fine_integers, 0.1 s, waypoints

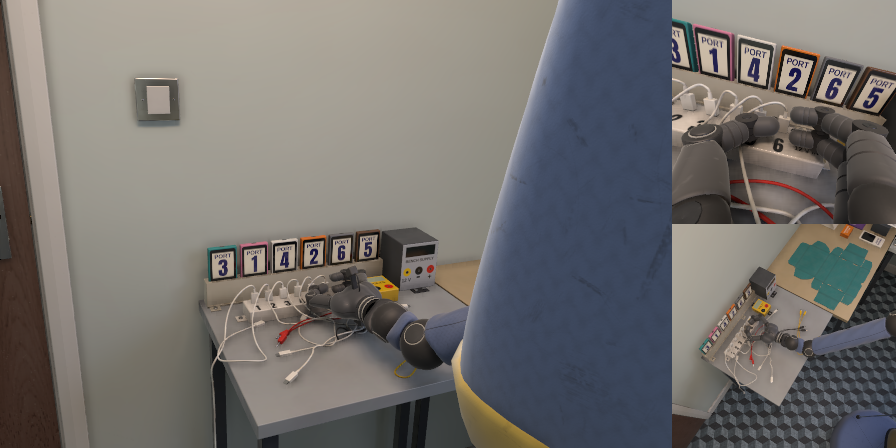R 918 -495 54, 96 -27 -11, -25 -96 15, 11, tips 0 -17 156, 15 16 158, -15 17 159. Base. Camera 48 349 602, 67 -67 -31, -70 -72 4
91822,-49485,5395,21491,-1315,18847,1102,0,-1687,15641,1517,1622,15810,-1517,1707,15852,0,0,0

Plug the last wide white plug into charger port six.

89218,-48769,6100,22448,-300,18225,1854,0,-2127,15901,1517,1988,16042,-1517,1977,16044,-6,-4,-7
